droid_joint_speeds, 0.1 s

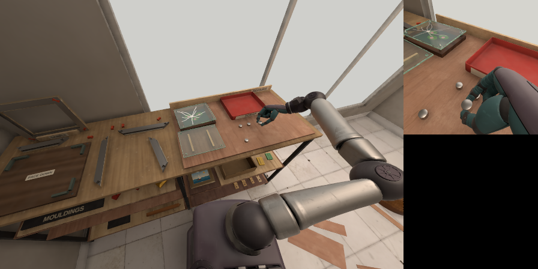R joints 78 71 84 73 -23 76 -31, 517 -196 90, -26 48 -84, 87 50 1, 5, tips 15 33 124, 16 61 125, 6 45 62, -10 43 56, -22 42 51. Torso joints 587. Base. Camera 18 147 609, 64 -3 -77, -5 -100 0

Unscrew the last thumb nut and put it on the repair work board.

[0.01, 0.11, -0.07, 0.06, -0.07, -0.11, -0.07, 1.00, 0.000, 0.000, 0.000, 0.000, 0.000, 0.000, 0.000, 0.000, 0.000, 0.000, 0.000, 0.000, 0.000, 0.000, 0.000, 0.000, 0.000, 0.000, 0.00]
